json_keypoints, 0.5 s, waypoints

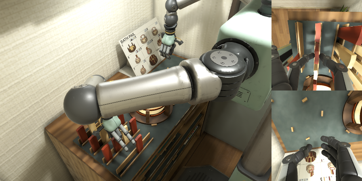R 562 -260 199, 0 0 -100, 3 100 0, 24, tips 0 -22 145, 23 20 146, 0 20 146, -23 20 146. L 422 358 125, -12 0 -99, 99 3 -12, 10, tips 0 16 145, 23 -102 129, 0 -12 147, -23 -103 129. Base. Camera -62 683 951, 51 -52 -68, -74 -67 -5
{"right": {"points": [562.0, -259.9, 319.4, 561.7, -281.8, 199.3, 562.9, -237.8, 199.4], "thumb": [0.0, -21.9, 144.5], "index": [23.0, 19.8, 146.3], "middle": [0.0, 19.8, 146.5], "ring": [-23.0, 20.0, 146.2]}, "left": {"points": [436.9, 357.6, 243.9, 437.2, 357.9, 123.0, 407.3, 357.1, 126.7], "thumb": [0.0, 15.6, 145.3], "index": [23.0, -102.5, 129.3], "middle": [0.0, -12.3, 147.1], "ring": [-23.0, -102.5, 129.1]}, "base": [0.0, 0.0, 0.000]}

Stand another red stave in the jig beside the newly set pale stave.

{"right": {"points": [562.3, -260.6, 319.3, 561.9, -282.2, 199.2, 562.8, -238.0, 199.4], "thumb": [0.0, -22.1, 144.5], "index": [23.0, 19.9, 146.2], "middle": [0.0, 20.2, 146.4], "ring": [-23.0, 20.1, 146.2]}, "left": {"points": [436.7, 357.6, 246.0, 432.2, 357.8, 125.6, 412.3, 357.2, 128.0], "thumb": [0.0, 1.6, 139.9], "index": [23.0, -96.0, 134.6], "middle": [0.0, 8.7, 137.0], "ring": [-23.0, -96.5, 134.2]}, "base": [-0.1, 0.0, 0.001]}
